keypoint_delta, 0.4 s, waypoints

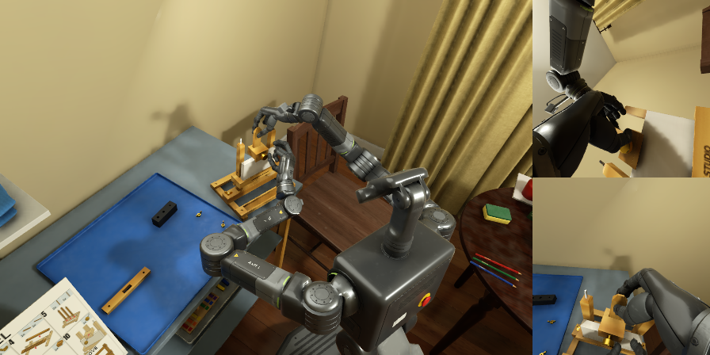R 30 839 1032, -47 87 -15, -56 -15 82, 4, tips 14 37 124, 22 55 126, 8 56 125, -11 42 56, -22 42 51. L 86 902 1007, -63 0 77, -55 71 -45, 30, tips 19 -30 122, 24 -75 125, 7 -76 125, -10 -40 66, -21 -39 59. Base. Camera 1137, 5 72 70, 100 -7 0

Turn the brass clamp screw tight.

R499504500499501504504502497t502529487i496477489m497488493r500500500l500500500 L480509486494509494507491505t497513502i500500500m499501500r500500500l499500500 B500500500
